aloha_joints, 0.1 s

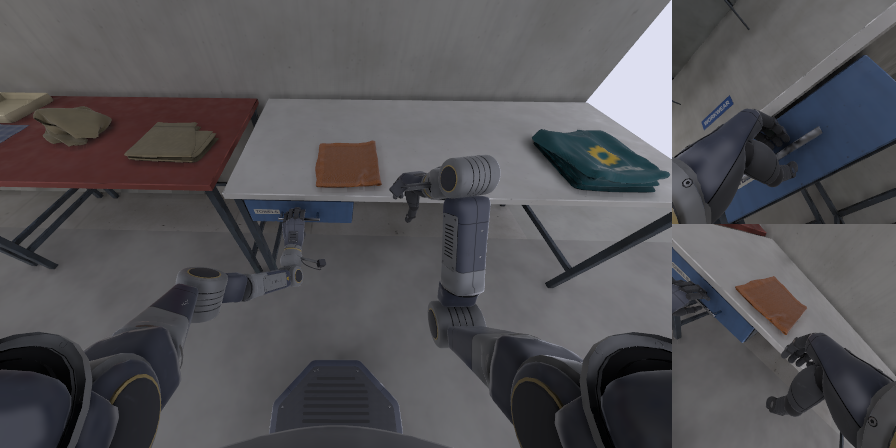R joints 11 35 -13 109 13 -103 -1, 518 -179 922, 5 1 -100, 98 18 5, 66, tips 15 7 124, 21 87 125, 4 87 125, -12 88 121, -28 90 109. L joints 14 43 -116 33 -67 -70 158, 661 130 700, 91 -2 -42, -42 1 -91, 33, tips 15 -23 124, 21 -70 125, 4 -71 125, -13 -71 121, -28 -74 109. Torso joints 509. Base. Head 0 52. Camera 109 0 1363, 62 0 -79, 0 -100 0
[0.252, 0.751, -2.022, 0.572, -1.169, -1.220, 2.751, 0.34, 0.015, -0.023, 0.124, 0.021, -0.070, 0.125, 0.004, -0.071, 0.125, -0.013, -0.071, 0.121, -0.028, -0.074, 0.109, 0.201, 0.614, -0.225, 1.905, 0.230, -1.793, -0.019, 0.68, 0.015, 0.007, 0.124, 0.021, 0.087, 0.125, 0.004, 0.087, 0.125, -0.012, 0.088, 0.121, -0.028, 0.090, 0.109, 0.509, 0.000, 0.000, 0.000, 0.000, 0.900]

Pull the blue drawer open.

[0.252, 0.751, -2.022, 0.573, -1.169, -1.220, 2.751, 0.27, 0.015, -0.026, 0.124, 0.021, -0.066, 0.125, 0.004, -0.066, 0.125, -0.013, -0.067, 0.121, -0.027, -0.069, 0.109, 0.201, 0.614, -0.225, 1.905, 0.230, -1.793, -0.019, 0.69, 0.015, 0.007, 0.124, 0.021, 0.088, 0.125, 0.004, 0.088, 0.125, -0.012, 0.087, 0.122, -0.027, 0.089, 0.110, 0.509, 0.000, 0.000, 0.000, -0.002, 0.900]
